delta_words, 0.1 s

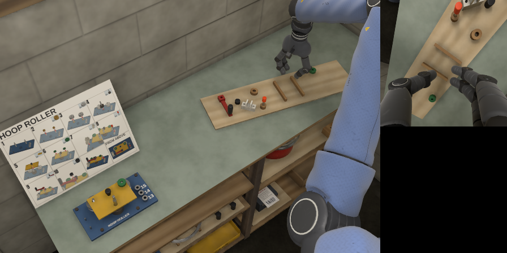R 384 1301 1295, -1 100 -1, -79 0 62, 31, tips 0 -28 176, 15 27 178, -15 26 178. Base. Camera 1407, -1 79 62, 100 2 0

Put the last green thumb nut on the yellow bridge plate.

R right 52 down 2 away 39 tipaway 0 close 1t500500500i500500500m500500500 B500500500
